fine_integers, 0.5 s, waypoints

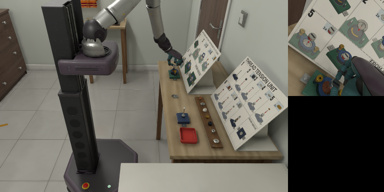R 503 307 890, 1 0 -100, 100 3 1, 9, tips 18 29 107, 18 62 108, 6 45 63, -10 42 56, -22 42 51. Base. Camera 306 -1030 1563, -1 82 -57, 100 1 1
50256,30736,88998,21870,22496,102,920,1801,2928,10722,1786,6214,10812,605,4483,6271,-968,4226,5598,-2202,4207,5129,0,0,0

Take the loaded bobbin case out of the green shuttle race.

49155,45828,88928,22010,22616,-6,0,1748,3837,10237,2002,5246,10350,607,4487,6265,-1068,4327,5597,-2173,4207,5128,-18,-6,0
